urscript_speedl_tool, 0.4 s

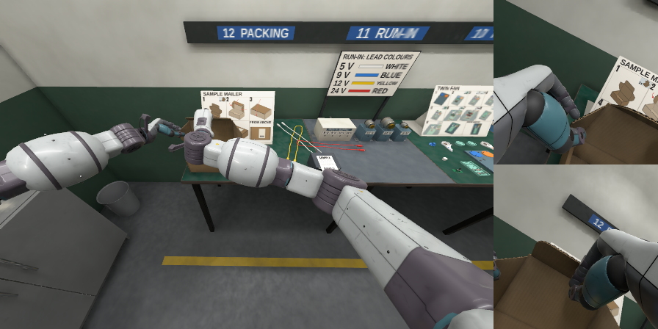R -174 415 641, 1 70 71, 1 -71 70, 0, tips 20 49 152, 26 66 155, 9 55 85. L -323 467 670, 69 58 43, 53 0 -85, 7, tips 22 -38 152, 24 -77 154, 8 -54 91. Base. Head 0 46. Camera 646, 0 72 69, 100 0 0

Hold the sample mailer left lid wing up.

speedl(in_tool([0.000, 0.000, 0.000, 0.00, 0.00, 0.00]), a=5) # right
rq_move(255) # right
set_thumb([0.000, 0.000, 0.000]) # right
set_index([0.000, 0.000, 0.000]) # right
set_middle([0.000, 0.000, 0.000]) # right
speedl(in_tool([0.000, 0.000, 0.000, 0.00, 0.00, 0.00]), a=5) # left
rq_move(243) # left
set_thumb([0.000, -0.015, 0.002]) # left
set_index([0.000, 0.011, 0.000]) # left
set_middle([0.000, 0.000, -0.002]) # left
set_base([0.000, 0.000, 0.000])
set_head([0.00, 0.00])
